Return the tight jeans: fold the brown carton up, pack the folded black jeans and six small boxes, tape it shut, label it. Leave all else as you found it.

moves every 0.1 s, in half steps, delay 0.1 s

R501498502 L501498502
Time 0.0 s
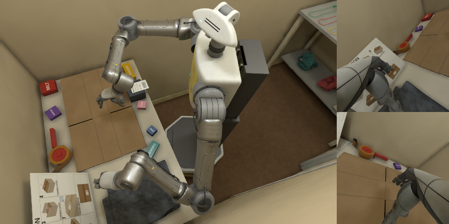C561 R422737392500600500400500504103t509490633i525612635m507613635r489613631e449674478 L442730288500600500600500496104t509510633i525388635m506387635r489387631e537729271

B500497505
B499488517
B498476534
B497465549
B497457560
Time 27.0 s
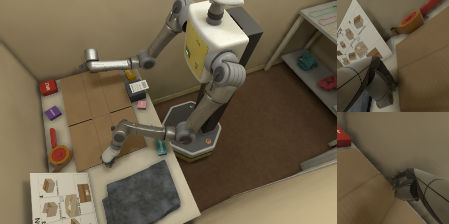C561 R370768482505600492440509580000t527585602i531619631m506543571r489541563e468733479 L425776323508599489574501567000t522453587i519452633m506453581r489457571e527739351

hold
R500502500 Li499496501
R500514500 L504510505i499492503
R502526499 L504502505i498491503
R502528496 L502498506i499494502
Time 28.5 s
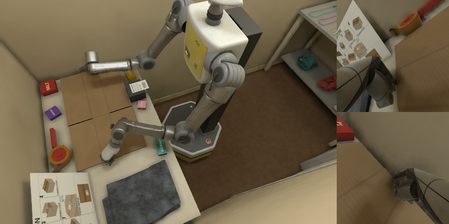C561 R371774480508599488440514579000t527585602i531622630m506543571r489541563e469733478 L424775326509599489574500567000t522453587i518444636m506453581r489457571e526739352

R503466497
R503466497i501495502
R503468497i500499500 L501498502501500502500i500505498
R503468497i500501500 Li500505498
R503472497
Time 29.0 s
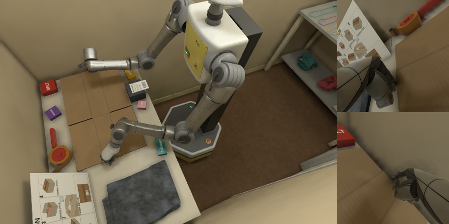C561 R371766479508599488440514579000t527585602i531617632m506543571r489541563e468732477 L424776326509599490574500567000t522453587i518446635m506453581r489457571e526739352

R503476497 L501498502501500502500i501505498
R503478497
R503480497 L503498500501502502500
R503482497
R503480497 Li500503499
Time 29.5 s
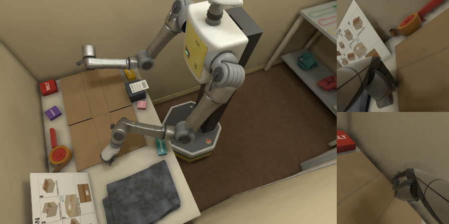C561 R371760478508599488440514579000t527585602i531619631m506543571r489541563e467731476 L424775326508599491575500567000t522453587i519451633m506453581r489457571e526739352

R503480497 L501498502501500502500
R503482497
R505482496 L503500503503500500500
R503480495 Li500501500
R505480496500498500500 L503498500501502502500i500499500
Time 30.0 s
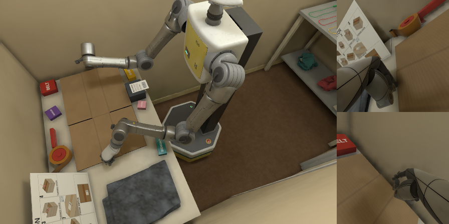C561 R372755477508599488440514579000t527585602i531619631m506543571r489541563e466730475 L424775326507599492575500566000t522453587i519452633m506453581r489457571e527739352

R504480499497496500500 Li500499500
R504480499497494500500 L503500500501500502500i499498501
R504480499497492500500 L503500500503500503500i500499500
R506482498497492500500
R507482499497494500500 Li500501500
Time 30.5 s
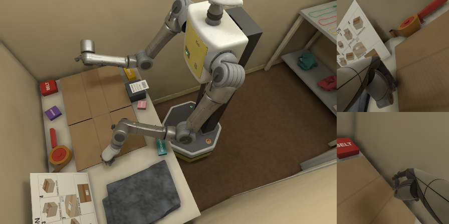C561 R373751476509599487437515576000t527585602i531619631m506543571r489541563e465730475 L424775326505600493575500566000t522453587i519451633m506453581r489457571e528740352

Li500499501
Li500501500
Li500499500
Li499498500
R500500500501502502500 L502498499501502502500i500499500
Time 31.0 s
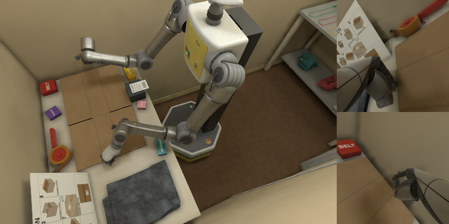C561 R373748476509599486435516574000t527585602i531619631m506543571r489541563e465730475 L424775326505600494575500566000t522453587i519452633m506453581r489457571e528740352

R492512499505510503500 L503498495504510502500i499498500
R482528497508520504500 L506498488505518503500i499497501
R476536496511526504500 L507496484507522505500
R475536495512526506500 L508496481507524505500i500499501
R476534496511526507500 L507496484507524505500
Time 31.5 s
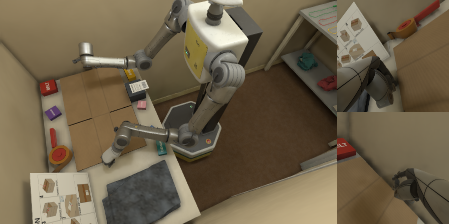C561 R369754476506599491445511583000t527585602i531619631m506543571r489541563e463728473 L425775324503600497582500557000t522453587i519448634m506453581r489457571e531740348

R477532498509524505500 L507496487505522503500e515488465
R486520499507516505500 L505496491504512502500e507490474
hold
hold
hold
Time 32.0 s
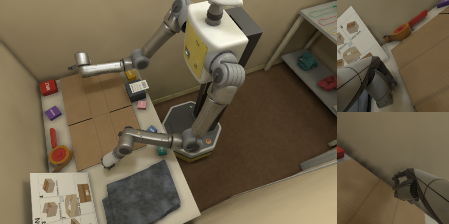C561 R364761475501600497459503591000t527585602i531619631m506543571r489541563e460724470 L425775321500600500590500544000t522453587i519448634m506453581r489457571e535738341

hold
hold
Rm500500508r499500509
Rm499501510r498500509
Rm499501510r498500510
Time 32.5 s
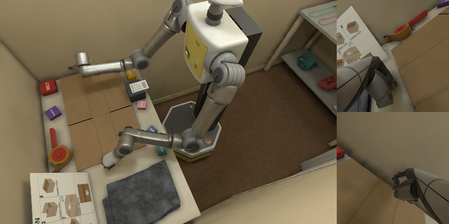C561 R364761475501600497459503591000t527585602i531619631m505543574r489540568e460724470 L426775321500600501590500544000t522453587i519448634m506453581r489457571e535738341

Rm500503511r499502510
Rm501503511r499502510
Rm501504511r500503510
Rm500505511r500504510
Rm500506511r500505510
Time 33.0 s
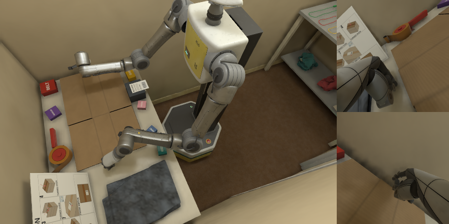C561 R364761475501600497459503591000t527585602i531619631m506547591r487543584e460724470 L426775321500600501590500544000t522453587i519448634m506453581r489457571e535738341

Rm500507510r500506510
Rm500508510r501507510
Rm500509510r501508510
Rm500510509r501509509
Rm500511509r500510509
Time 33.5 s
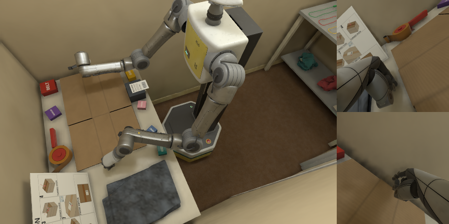C561 R364761475501600497459503591000t527585602i531619631m505559609r488553600e460724470 L426775321500600501590500544000t522453587i519448634m506453581r489457571e535738341

Rm500512508r500511508
Rm500513507r500511508
R504498502m500514506r500512507
Rm501514505r500513506
Rm501515504r500513505
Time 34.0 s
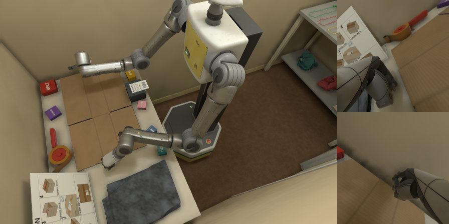C561 R364761475501600497459503591000t527585602i531619631m505579621r488571613e460725470 L426775321500600501590500544000t522453587i519448634m506453581r489457571e535738341

R501498502m500512504r500510504
Rm500509504r500507504
Rm500495504r501493503
Rm500504503r501500504
Rm500507503r500507503
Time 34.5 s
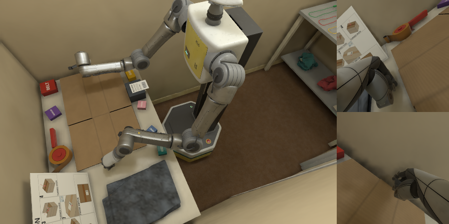C561 R364761475501600497459503591003t527585602i531619631m506591628r488579620e460725470 L425775321500600501590500544000t522453587i519448634m506453581r489457571e535738341

Rm500511502r500512503
Rm500508502r500509503
Rm500506502r500506503
Rm500505502r500505503
Rm500505502r500505502
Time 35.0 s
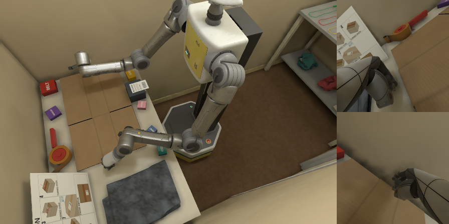C561 R364761475501600497459503591010t527585602i531619631m506604631r489593626e460725470 L426775321500600501590500544000t522453587i519448634m506453581r489457571e535738341

Rm500505502r500505502
Rm500505502r500506502
Rm500505502r500505502
Rm500506501r500505502
Rr500506501
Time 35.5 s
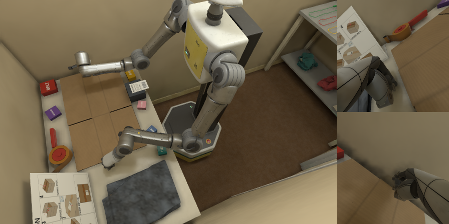C561 R364761475501600497459503591014t527585602i531619631m506613635r489601629e460725470 L426775321500600501590500544000t522453587i519448634m506453581r489457571e535738341

Rm500507500r500507501
Rr499508500
Rr499508500
Rr500507500
Rr500506500
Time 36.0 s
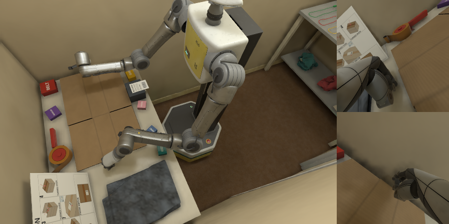C561 R364761475501600497459503591018t527585602i531619631m506621635r488613630e460725470 L426775321500600501590500544000t522453587i519448634m506453581r489457571e535738341

Rr500505499
hold
hold
Rr500501500
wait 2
R499524511503500500500 L501500502
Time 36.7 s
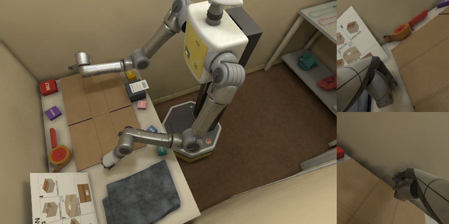C561 R364761475501600497459503591018t527585602i531619631m506621635r488620629e460725470 L426775321500600501590500544000t522453587i519448634m506453581r489457571e535738341

R495548519504500502500 L501504504
R497552518504500502500
R497542513 L500500503
R499532506501500502500
R503526503m500502498 Li500502499
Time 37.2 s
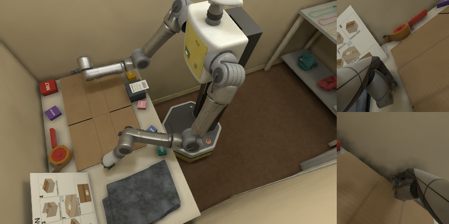C561 R363771479501600500459500591017t527585602i531619631m506618636r488620629e460725472 L425776321500600501590500544000t522453587i519449634m506453581r489457571e535738341

R503518500494500499500m500505497
R503508497490500498500m500507497 Li500499500
R503496495485500494500m500509497
R505490493481500492500m500509498
R505488493480500491500m500505500
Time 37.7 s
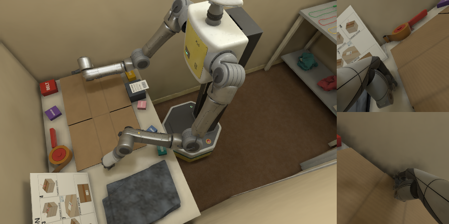C561 R364774477503600493459508591020t527585602i531619631m506624633r488620629e460725472 L425776321500600501590500544000t522453587i519449634m506453581r489457571e535738341

R505488493481500492500m500500502
R505486493481498492500m500494503 L501498504
R506488492484498493500m500493502 L499498506
R505490493487500493500m500490502 L499498508
R504490492488500494500m500486503 L498498510
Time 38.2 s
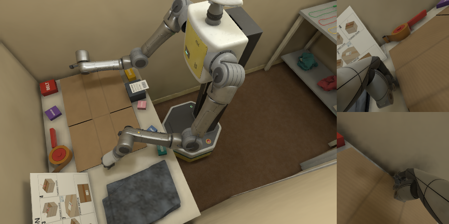C561 R365772475510597477460525588023t527585602i531621630m506629633r488620629e458723472 L425776322500600500590500544000t522453587i519448634m506453581r489457571e535738342

R505494493492500496500m500483504
Ri500499500 Li499496502
R505498491 Li499497501
L503500500
Ri500498501 L503500500i500501500
R505494493 Li500499500
R505492493 Li500501500
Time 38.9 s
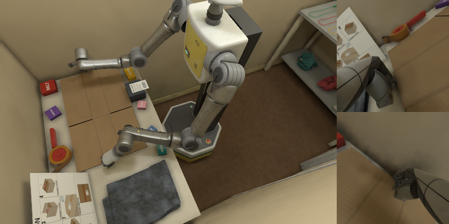C561 R365771475512596473461530587025t527585602i531621630m506631632r488620629e457722472 L424776324500600500590500544000t522453587i518446635m506453581r489457571e534739342

L503498500i500503499
Li500502499
Ri500497501m500491502
Rm500489502 Li500503499
Rm500488502 Li500501500
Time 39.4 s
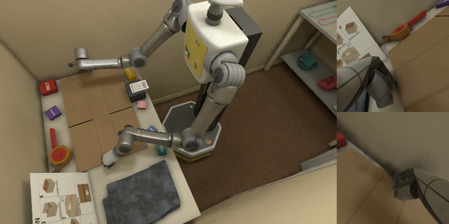C561 R365770474512595473461530587019t527585602i531621630m506621635r488620629e457722472 L425776323500600500590500544000t522453587i518448634m506453581r489457571e535739342

R503492495m500488502 L499498506
R505488493 L499500506i500503499
R504482492 L499500506501502502500
R505480493i500497501
R505480493m500489502 L499502506
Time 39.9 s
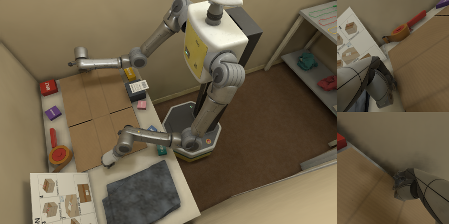C561 R365769474512595473461530587019t527585602i531621630m506620635r488620629e457722472 L425776323500600500590500544000t522453587i519448634m506453581r489457571e534739342

R504480492
R504478492500500500500
R504478492
R505480491 L501502507503500500500
R505480491 Li500501500
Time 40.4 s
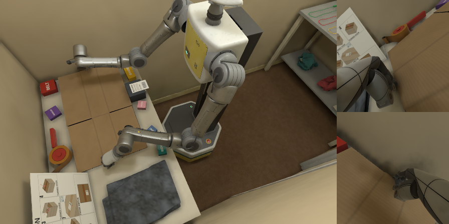C561 R365764474512596473461529587019t527585602i532621630m507620635r488620629e457722471 L425776323500600500590500544000t522453587i519449634m506453581r489457571e534739342

R505480491500500500500
R505482491m500489502
R504488492r500499501
hold
Rr500498501
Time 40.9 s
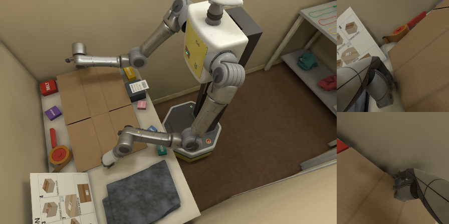C561 R365759473511596473461529587019t527585602i532621630m507620635r488620629e456721470 L425776323500600501590500544000t522453587i519449634m506453581r489457571e534739342

hold
R505498496 Li500501500
R505490493m500490502r500499500 Li500499500
R506484492500500500500r500499499 Li500499500
R505478491 L501502507503500500500i500501500
R505480491 L499502506
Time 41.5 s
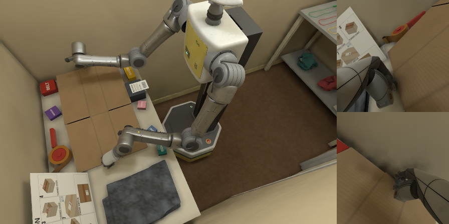C561 R366758473511596474461529587019t527585602i532621630m507620635r488620629e456721470 L425776323500600501590500544000t522453587i519448634m506453581r489457571e534739342

R505480491502500499500i499497501 L499502506503500503500
R505480491r500500501
R505478491r500500502 L501502507503502500500
R505478491r500499502 L501502507503502500500
R505478491500500500500r500500501
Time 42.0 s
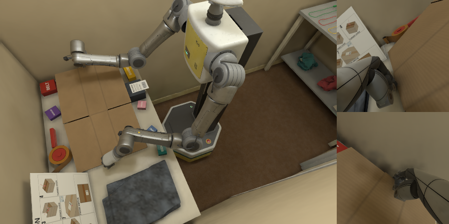C561 R366752472511596475461528588019t527585602i531621630m507620635r488620629e456720468 L425776323499600503590500544000t522453587i519448634m506453581r489457571e535739342

R507478489r500499499 L499502506503500500500
R507480489 L499502506504500502500
R507480489500498500500r500500498
R507480489i500497501m499491501r500500499e494494499
R507482489500500500500 L499502508503500500500
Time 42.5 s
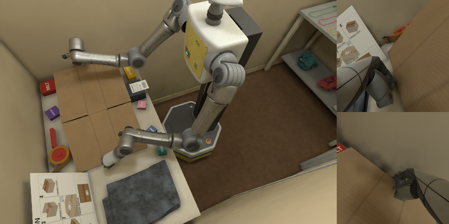C561 R367747470511596475460527588019t527585602i531621630m507620635r488620629e455719467 L425776323498600505590500544000t522453587i519448634m506453581r489457571e535739342

R505490493500500500500r500500501
R503496495 Li500501499
L498502507501502502500
Rm500492502 Li500502499
Li500501500
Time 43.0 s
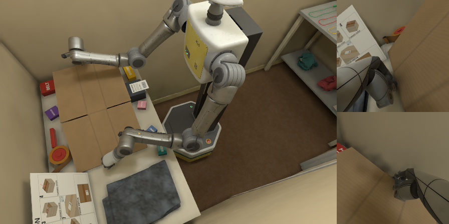C561 R367745469511596476459526588018t527585602i531621630m506620634r488620629e455718467 L425776323498600505590500544000t522453587i519448634m506453581r489457571e535739342

R505498496500500500500 Li500501500
R507484489503498500500 L501502507503500500500i501503499
R512472483504494502500 L501502507505500503500i501505498
R515464480504492502500 L501502507505500503500
R518464480505490503500 L502502506507500502500i501505498
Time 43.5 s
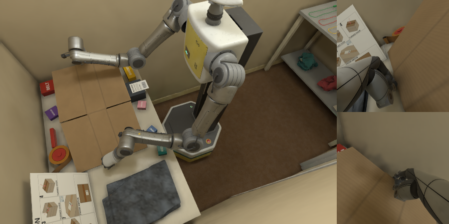C561 R368742468510597478458524587019t527585602i531621630m506620634r488620629e455718466 L425776323497600507590500544000t522453587i519449634m506453581r489457571e536739342

R520462481505482509500 L501502504508500504500i501505498
R526462481504472512500m500493501 L501502504509500505500i501506498
R530464483504466515500i500496502m500495501 L504500505509500505500i501506498
R529466484503466516500 L504500505508502504500i501507497
R527470486501466517500m500499500 L503502503508502504500i501504498
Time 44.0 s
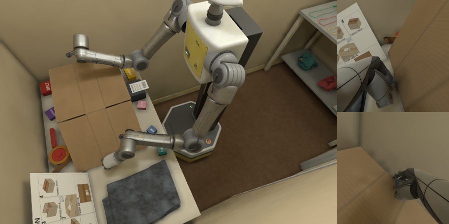C561 R373732464504599485440515578017t527585602i531622629m506616635r488620629e460723466 L425776323493599514590500544000t522453587i519451634m506453581r489457571e537739341

R526474487500464516500 L501502504509500505500i501502498
R525476490500464516500i500496502m500493501 L503500503509500505500
R525476490500466516500e523524522 L503500503508500504500i500501500
R522478490497466515500i501495502 L501500502508500504500i499499501
R520480489494464515500 L501500502509500505500i500501500
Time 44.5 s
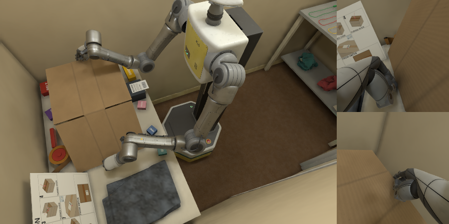C561 R379725461493599486417503556015t527585602i530624629m506611636r488620629e468731470 L425776323490597521590500544000t522453587i520453632m506453581r489457571e539739341

R518482490494464515500e518522532 L501500502509500505500i500503499
R518482490494466515500e510520556 L501500502509500505500
R515484490493464513500e501514577 L501500502509500505500
R514484491490464510500e495508586 L501500502511500504500i501503498
R512484490489464509500e496502578 L501500502512500506500
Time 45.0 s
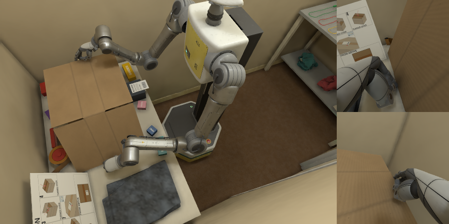C561 R383720457485596478404491527014t527585602i529623629m506608636r488620629e472736482 L425776322486594529590500544000t522453587i519453633m506453581r489457571e540739340

R513484487489462509500e500502554 L501500502511500507500i500502499
R511486486488462504500e501500533 L501498502511500507500i500502499
R510486484488462502500 L500496500511500507500
R507488484487462500500 L500498500512500506500
R506490482487462500500 L500498500512500506500i500501500
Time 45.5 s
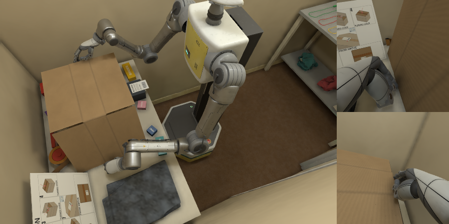C561 R386715453487593465401485496015t527585602i529624629m506608636r488620629e472736496 L425777322481590539590500544000t522453587i520456631m506453581r489457571e542739339

R508492475486464501500 L500498500513500507500
R511492466483468504500 L500498500515500509500
R516492456478472508500 L504498499518500509500i500501499
R519496451475472510500 L504498499518498509500i500500499
R520500448473474511500 L504500499516500507500i500500499
